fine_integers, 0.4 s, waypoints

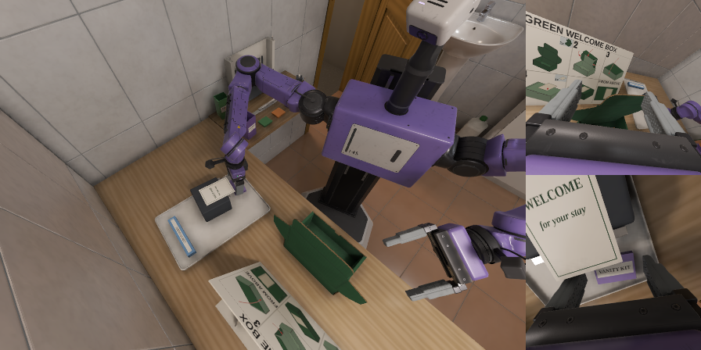R 353 -429 46, 8 -7 -99, -64 -77 0, 88. L 521 98 350, 60 -71 -36, -61 -70 37, 94. Base. Camera 740 -88 844, -49 -27 -83, -46 89 -2
35340,-42893,4570,29194,-10462,1537,8800,52119,9786,34987,20942,-4930,11811,9400,0,0,0

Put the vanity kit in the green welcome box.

35788,-43212,1983,29271,-10331,1623,8800,52131,9740,35015,20940,-4932,11812,9400,-9,-1,2
